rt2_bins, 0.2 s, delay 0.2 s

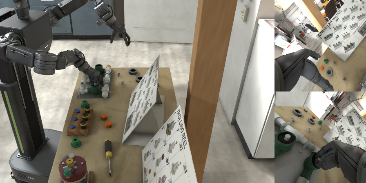R 445 -7 69, 0 0 -100, 97 24 0, 4, tips 13 30 105, 20 47 105, 5 47 106, -9 36 47, -18 35 42. L 555 124 279, 0 0 -100, -100 0 0, 81, tips 13 10 103, 20 -88 105, 5 -89 105, -9 -34 56, -18 -32 52. Base. Camera 1089 -1310 995, -24 79 -56, 96 29 1

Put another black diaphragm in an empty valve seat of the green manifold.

0 128 128 128 128 128 128 227 128 126 128 128 129 128 128 129 128 128 128 128 128 128 128 142 148 110 128 128 130 94 128 122 128 128 133 128 128 134 128 128 128 128 128 128 128 128 128 128
